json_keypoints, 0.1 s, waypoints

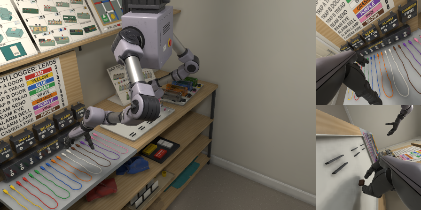R 184 -202 31, 56 4 -83, 19 97 18, 8, tips 15 30 124, 22 63 125, 5 43 74, -11 40 66, -27 38 59. L 246 377 204, 0 0 -100, -100 0 0, 96, tips 15 12 123, 26 -105 124, 5 -106 125, -16 -106 122, -40 -102 103. Base. Camera -461 1365 1060, 26 -83 -49, -96 -29 -2
{"right": {"points": [117.0, -207.7, 131.1, 180.9, -216.2, 28.9, 186.3, -188.7, 33.9], "thumb": [14.7, 29.9, 124.4], "index": [21.9, 63.4, 125.5], "middle": [5.0, 43.4, 73.7], "ring": [-11.3, 40.1, 65.6], "little": [-27.1, 37.8, 59.1]}, "left": {"points": [245.5, 376.8, 324.1, 187.5, 376.9, 204.1, 303.5, 376.9, 204.1], "thumb": [15.0, 12.0, 123.1], "index": [25.9, -105.4, 124.4], "middle": [5.0, -106.2, 125.3], "ring": [-16.1, -106.3, 121.7], "little": [-39.7, -102.0, 103.2]}, "base": [0.0, 0.0, 0.000]}

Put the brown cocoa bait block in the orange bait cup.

{"right": {"points": [117.9, -209.3, 122.3, 181.8, -215.6, 20.2, 186.3, -191.1, 24.6], "thumb": [15.7, 34.9, 123.4], "index": [21.9, 58.4, 124.5], "middle": [5.0, 43.2, 73.3], "ring": [-11.5, 40.2, 65.1], "little": [-27.1, 37.8, 58.1]}, "left": {"points": [245.6, 376.8, 324.1, 187.6, 376.8, 204.1, 303.6, 376.8, 204.1]}}
